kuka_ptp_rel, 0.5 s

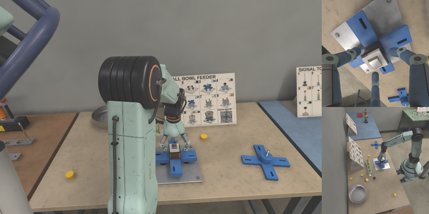R joints 18 4 116 5 50 38, 360 -118 113, 0 0 -100, 51 -86 0, 69, tips 0 -42 146, 34 20 146, -40 23 147. Torso joints 160. Base. Camera -249 -73 718, 84 0 -54, -3 -100 -5

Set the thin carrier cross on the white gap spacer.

PTP_REL {A1 4.91, A2 -1.18, A3 -3.93, A4 0.76, A5 5.50, A6 -4.93}
GRIP(68.4)
SET_middle({middle_x 2.6, middle_y -1.5, middle_z -0.7})
